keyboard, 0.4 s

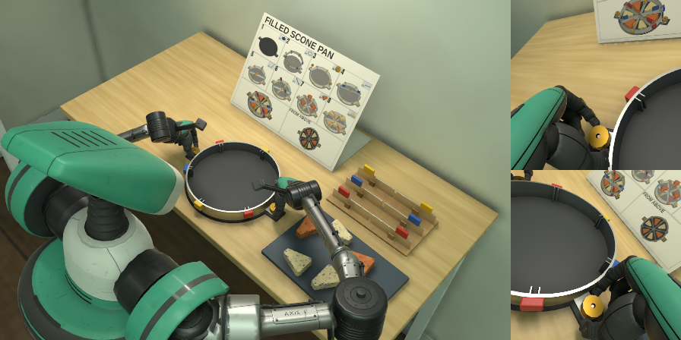R 70 1115 867, -24 97 1, 9 1 100, 19, tips 15 23 124, 16 70 126, 6 43 65, -10 41 58, -22 41 53. L -159 1113 1069, 24 97 -2, -7 -1 -100, 19, tips 15 -23 125, 15 -71 126, 7 -43 68, -10 -40 60, -22 -40 54. Base. Camera 2002, 1 75 67, 100 -1 0

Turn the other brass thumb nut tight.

R> r1 x3 thumb 0 4 0 index -1 -3 0 middle 0 1 7 ring 0 0 6 little 1 -2 5 L> d1 r1 w1 x4 thumb 0 -5 0 index 0 4 0 middle -1 1 4 ring 0 0 4 little 0 1 5
